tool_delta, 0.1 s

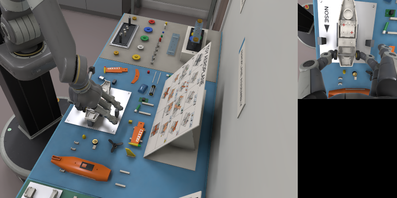R -158 820 666, 10 96 24, 97 -4 -24, 71, tips 0 -49 176, 30 98 175, 0 45 177, -30 94 176. Base. Camera 887, 5 75 66, 100 -7 0

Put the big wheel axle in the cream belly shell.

R501499502500500500485t500516498i500500500m500477495r500500500 B500500500
